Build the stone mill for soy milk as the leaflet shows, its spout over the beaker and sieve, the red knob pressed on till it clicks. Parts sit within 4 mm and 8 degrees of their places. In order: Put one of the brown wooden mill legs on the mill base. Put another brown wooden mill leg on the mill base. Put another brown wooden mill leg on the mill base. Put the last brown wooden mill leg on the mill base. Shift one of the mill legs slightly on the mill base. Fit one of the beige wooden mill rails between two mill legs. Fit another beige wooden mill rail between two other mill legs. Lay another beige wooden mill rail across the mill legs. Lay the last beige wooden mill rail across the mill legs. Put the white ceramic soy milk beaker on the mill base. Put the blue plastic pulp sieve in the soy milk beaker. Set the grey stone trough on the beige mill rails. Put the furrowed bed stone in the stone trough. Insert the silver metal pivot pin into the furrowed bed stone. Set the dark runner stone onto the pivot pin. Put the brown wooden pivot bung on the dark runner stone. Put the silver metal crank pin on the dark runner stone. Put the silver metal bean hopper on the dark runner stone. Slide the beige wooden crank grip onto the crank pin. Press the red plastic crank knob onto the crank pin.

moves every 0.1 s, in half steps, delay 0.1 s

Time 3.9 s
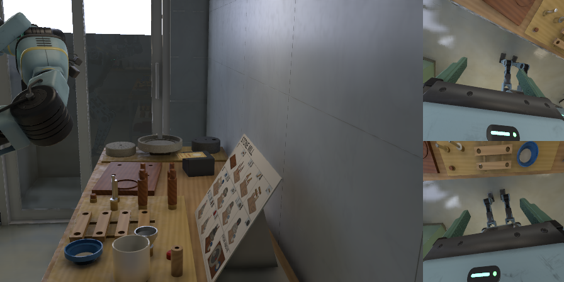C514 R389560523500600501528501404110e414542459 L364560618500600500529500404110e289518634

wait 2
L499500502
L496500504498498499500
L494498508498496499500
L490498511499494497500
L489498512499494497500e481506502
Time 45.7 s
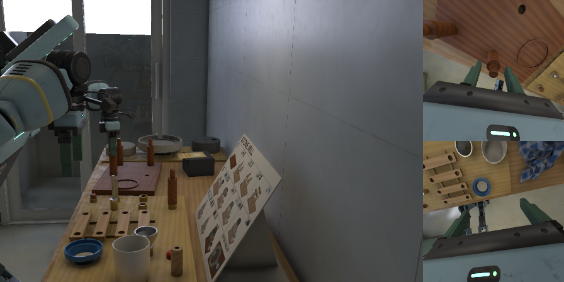C514 R424572472500600500512500401110e393552411 L407611641501600500536499407050e346563687

L525456472499502502500
L539472453499504502500
L555482437502506501500e584466471
L564490425502508501500
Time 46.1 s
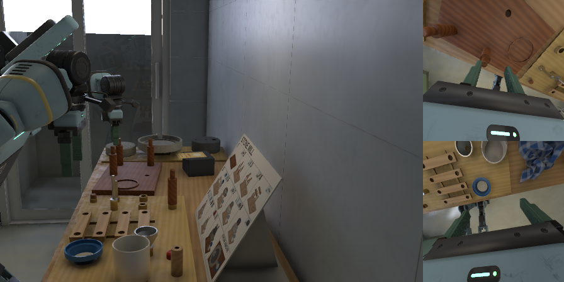C514 R424572472500600500512500401110e393552411 L413601635500600499535499406050e356559685

L568494420500510500500
L569496418498508499500
L570496419501508498500
L570496419501508498500e585484434
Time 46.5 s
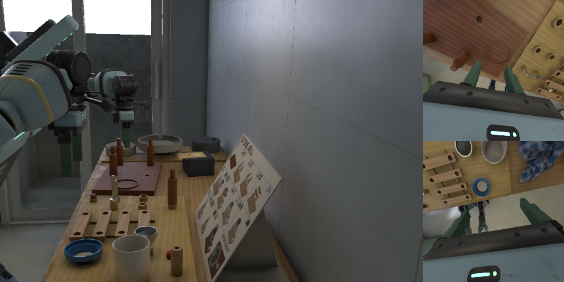C514 R424572472500600500512500401110e393552411 L427599618500600500529500404050e377553675

L569496418500508500500e578482428
L569496418500508500500e573488424
L570496419501508498500e565490422
L570496419499508498500e560494418
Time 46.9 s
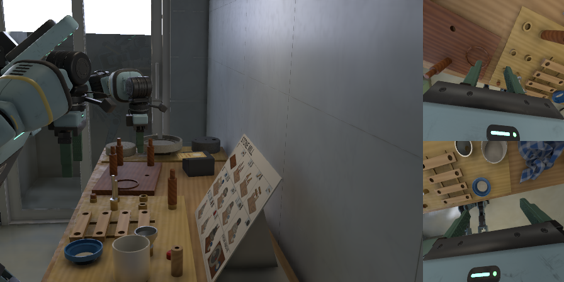C514 R424572472500600500512500401110e393552411 L442598600499600500523501403050e394550659

L570496419499510498500e555498414
L570496421501510498500e552496405
L570496419501508498500e545498401
L567496424500508500500e536502400
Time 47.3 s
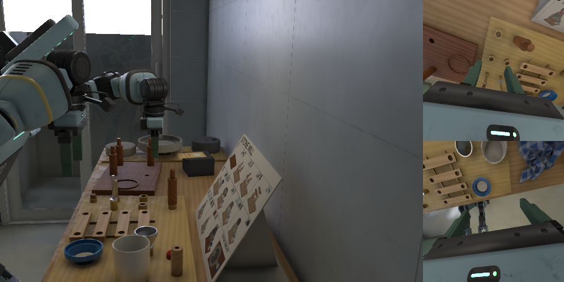C514 R424572472500600500512500401110e393552411 L458597583500600500517500401050e407549639

L560498434500508500500e529502404
L546504451
L527512473
L511516491499502498500
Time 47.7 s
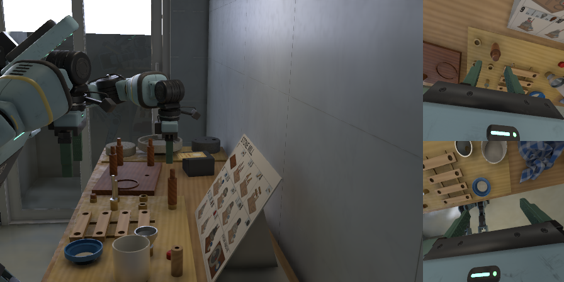C514 R424572472500600500512500401110e393552411 L470597568499600500512500401050e414550619

L504510499
L502504501501500498500
L500500500
hold
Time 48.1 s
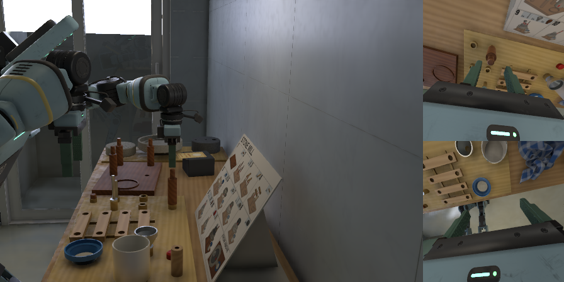C514 R424572472500600500512500401110e393552411 L472599567500600500511500401050e414551617

L499502504
L500510508
L499522510
L500536508
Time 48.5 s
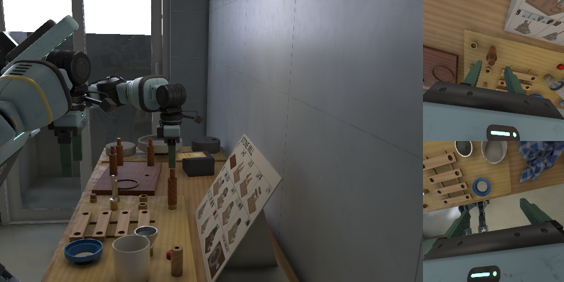C514 R424572472500600500512500401110e393552411 L471600568500600500511500401050e414551618

L501546504
L499550502
L498550499
L500552500
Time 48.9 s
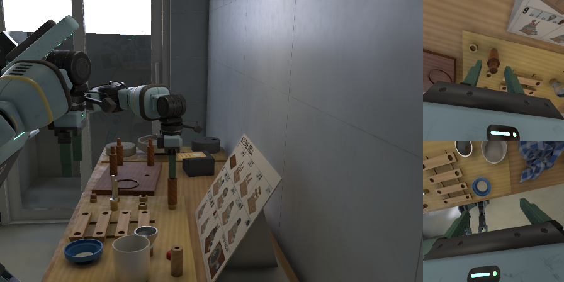C514 R424572472500600500512500401110e393552411 L471609569500600500511500401050e415556620

L501548498498500501500
L500536500e502514501
L500522500
L500510500
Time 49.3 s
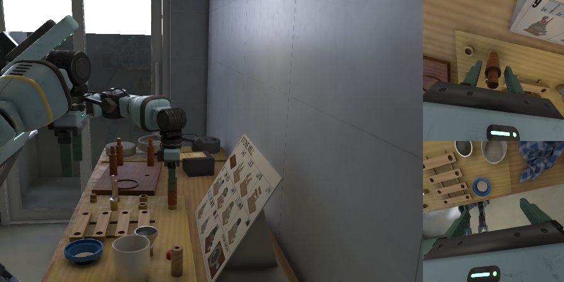C514 R424572472500600500512500401110e393552411 L471619569500600500511500401050e415561621

hold
hold
L500498500500500500460
L500498500500500500460
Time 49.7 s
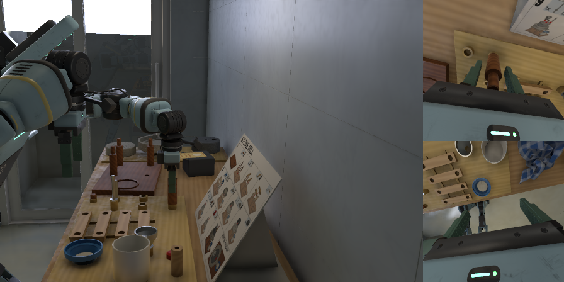C514 R424572472500600500512500401110e393552411 L471621569500600500511500401050e415562621

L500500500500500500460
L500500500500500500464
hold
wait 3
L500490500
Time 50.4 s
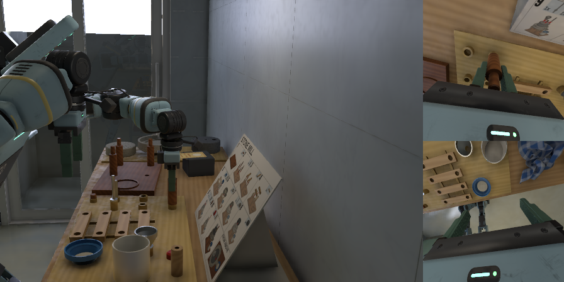C514 R424572472500600500512500401110e393552411 L471620569500600500511500401029e415562621

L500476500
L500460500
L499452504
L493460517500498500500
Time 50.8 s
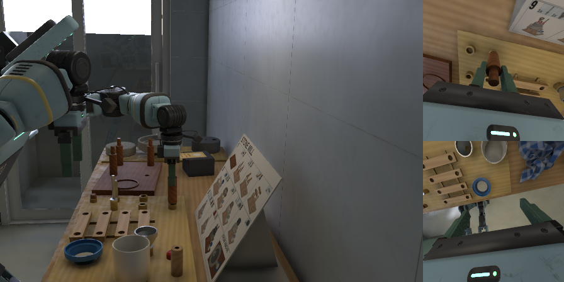C514 R424572472500600500512500401110e393552411 L471614569500600500511500401030e415560621

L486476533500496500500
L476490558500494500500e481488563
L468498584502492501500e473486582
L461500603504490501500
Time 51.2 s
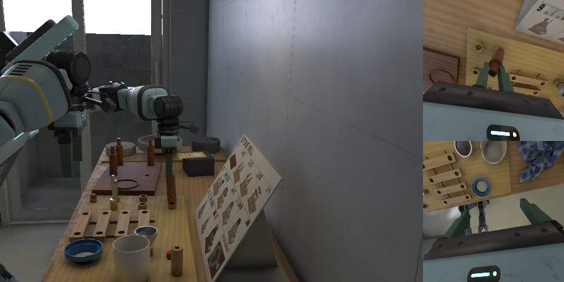C514 R424572471500600500512500401110e393552411 L468610577501600498514498401022e413556629

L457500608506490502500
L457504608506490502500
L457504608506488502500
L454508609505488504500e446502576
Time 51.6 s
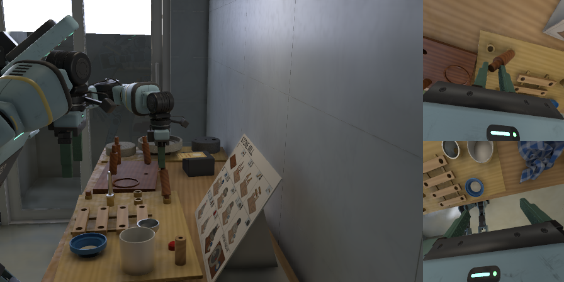C514 R424572471500600500512500401110e393552411 L459610597501600498521497402022e404556649

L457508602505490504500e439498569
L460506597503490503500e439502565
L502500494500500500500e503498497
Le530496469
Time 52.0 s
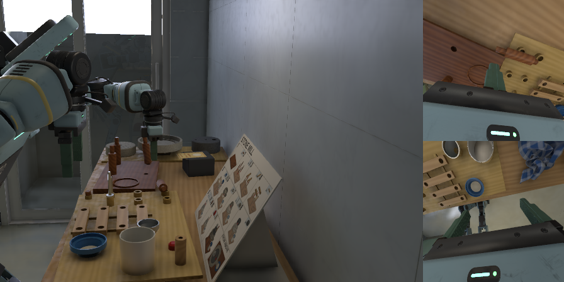C514 R424572472500600500512500401110e393552411 L450611618500600499529499404000e390557665

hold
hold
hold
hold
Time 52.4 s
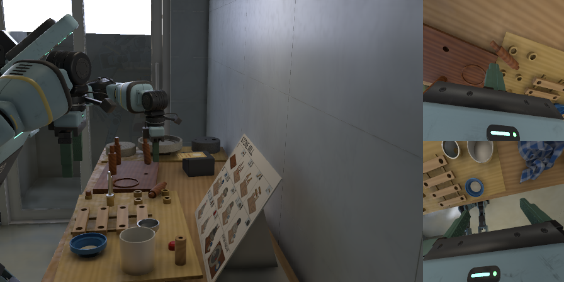C514 R424572472500600500512500401110e393552411 L453611611501600499526499403000e394556661

hold
L501498496501508498540
L501498496500518494540
L504496493499532489540
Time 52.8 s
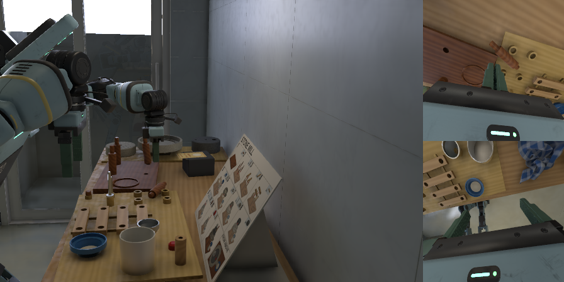C514 R424572472500600500512500401110e392552411 L453611611502600499522499402010e394556661

L505496489498544487527
L507496485499554483500
L505496483498560480500
L505496483498562480500e485502516
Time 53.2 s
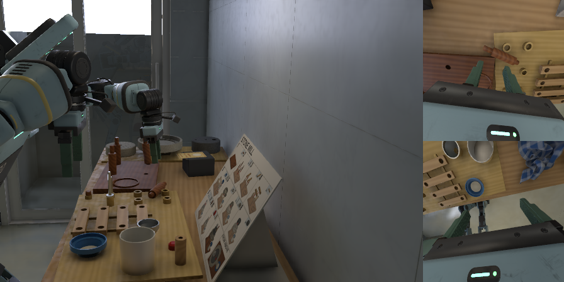C514 R424572472500600500512500401110e392552411 L454610608512599496487498401044e393557663

L505494483495562482500
L504492480493562483500
L503494478488562484500
L503494478486562485500
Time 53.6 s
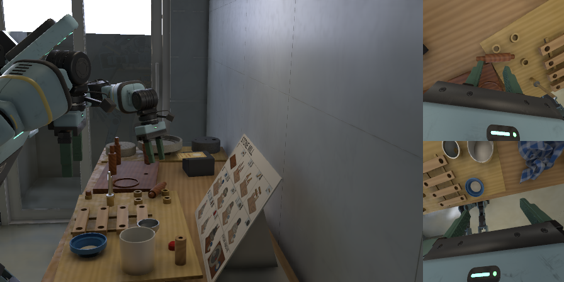C514 R424572472500600500512500401110e393552411 L455608604521596484444498417044e389559666

L502494480485560487500
L500494479485562487500e494514506
L498492479485562487500
L498492479484560491500
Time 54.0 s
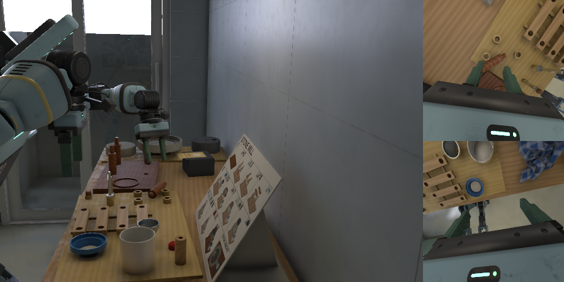C514 R424572472500600500512500401110e393552411 L456607600519591464413498451044e387563668

L496494480480560496500
L495494482482558499500
L494494484484554499500
L496496486486548498500
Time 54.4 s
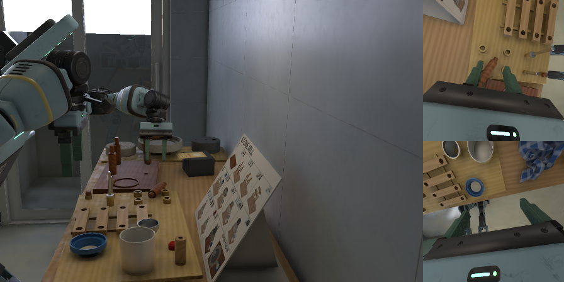C514 R424572472500600500512500401110e393552411 L455605596502585447400498493044e389568667

L497504489486540498500e521510479
L497520491490532499500
L496536493492526500500
L497554495496516501500
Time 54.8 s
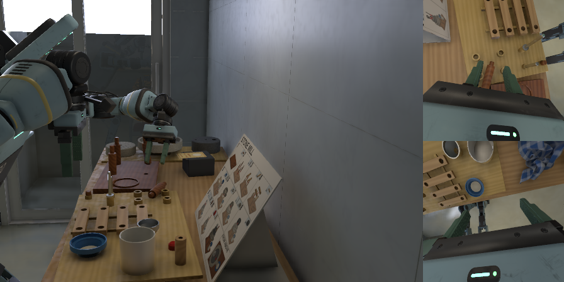C514 R424572472500600500512500401110e393552411 L454608593487580441402500521044e394571662

L501564498
L500556500
L500538500
L500518500
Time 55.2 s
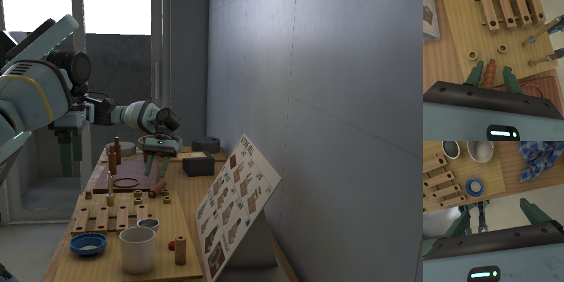C514 R424572472500600500512500401110e393552411 L454620593484579441403500526044e395578660

L500506500
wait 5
L499498502
hold
L500500500
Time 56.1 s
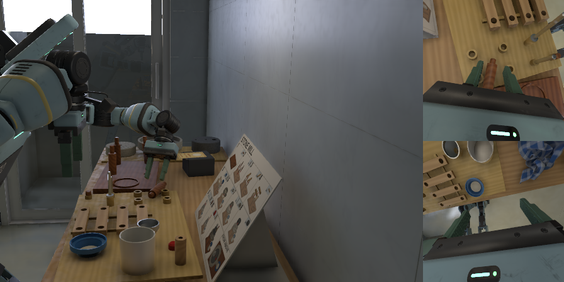C514 R424572472500600500512500401110e393552411 L454621593484579441403500526044e394579660

hold
L500502500
L500510500
L499522498498500499500
L499534496e501512498
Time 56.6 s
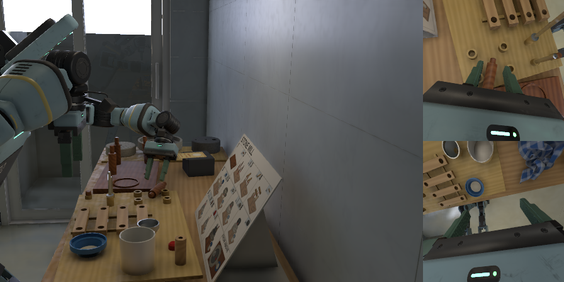C514 R424572472500600500512500401110e393552411 L454623593484579441403500525044e394579660

L499540496e501510498
L499538496
L499534498
L500528500
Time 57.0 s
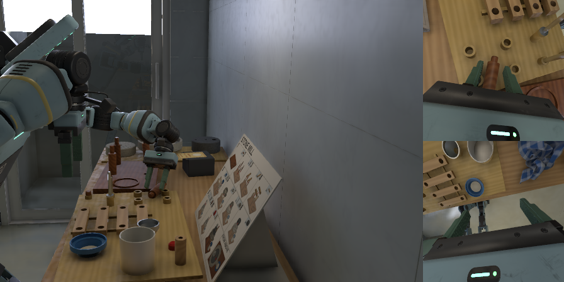C514 R424572472500600500512500401110e393552411 L453631592484579440403500526044e394582660

L500522500
L500514500
hold
hold
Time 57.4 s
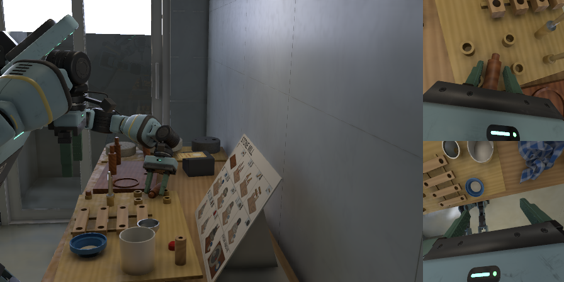C514 R424572472500600500512500401110e393552411 L453635592484579440403500526044e394585659

L500498500500500500460
L500500500500500500460
L500500500500500500460
L500500500500500500469
hold
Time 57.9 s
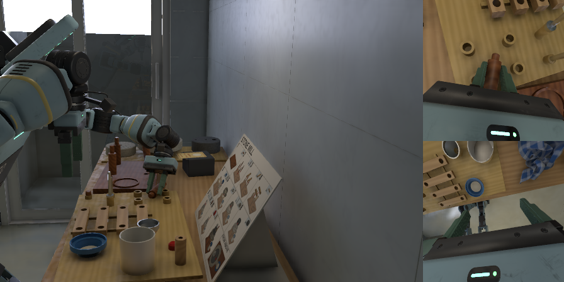C514 R424572472500600500512500401110e393552411 L453635592484579440403500526029e394585659

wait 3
L500490500
L500480500
L500466500
L500456500
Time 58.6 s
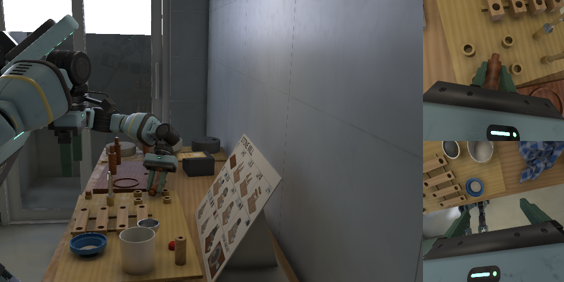C514 R424572472500600500512500401110e393552411 L453632592484579440403500525028e394584660

L500448500
L500444500e503470503
L500456500
L499472502
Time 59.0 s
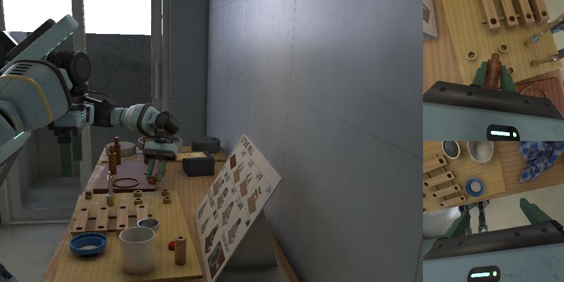C514 R424572472500600500512500401110e393552411 L454621592484578440403500526028e394579660

L499488502
hold
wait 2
B500499500
B500494500
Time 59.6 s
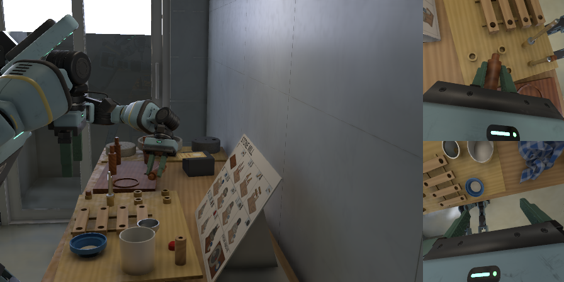C514 R424572472500600500512500401110e393552411 L454618592484578440403500526028e394577661

B500486500
B500478500
B500473500
B500470500
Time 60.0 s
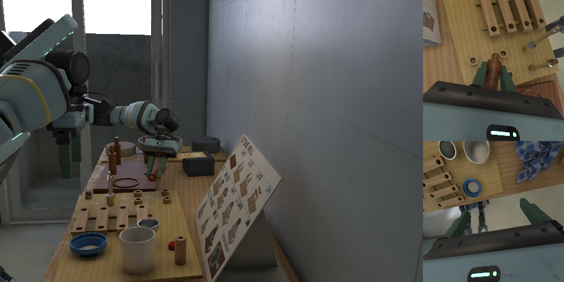C514 R425572467500600500512500401110e393552406 L454618587484578440403500526028e395577656

B499468500
L500500500 B499467500
B500468499
B500472499
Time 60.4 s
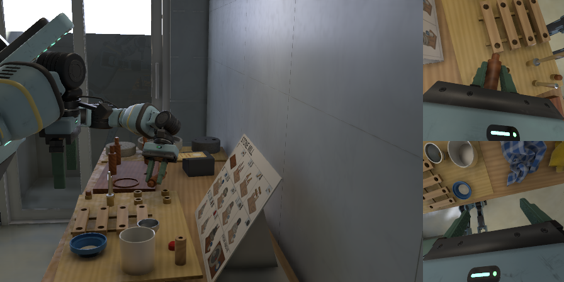C514 R426572453500600500512500401110e395552392 L455618574484578440403500526028e396577642

B500477500
B500482500
B500489500
hold
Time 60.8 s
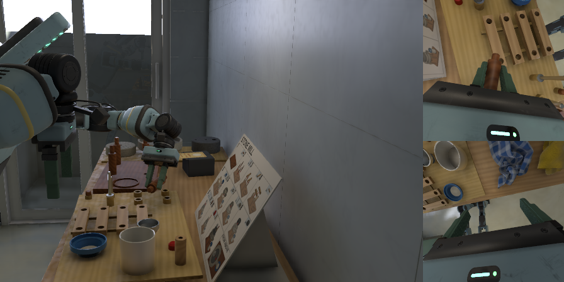C514 R427572442500600500512500401110e396552381 L457618562484578440403500526028e398577631

hold
hold
hold
hold
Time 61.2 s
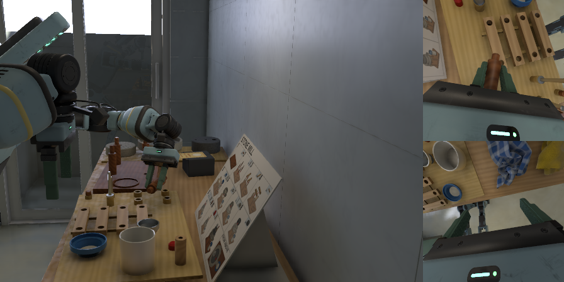C514 R427572442500600500512500401110e396552380 L457618562484578440403500526028e398577630

hold
hold
L498500508504500499500
L497502518509502497500
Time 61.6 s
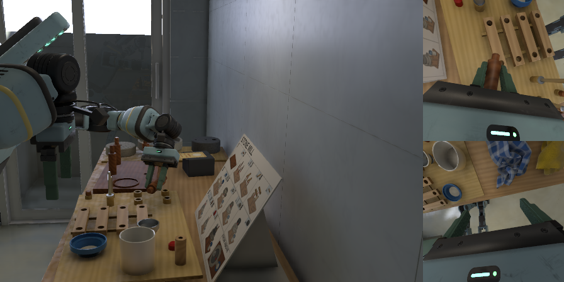C514 R427572441500600500512500401110e396552380 L457618562484578440403500526028e398577630

L492504533516504494500
L488506548523506492500
L486506561530508490500
L487504565533508487500
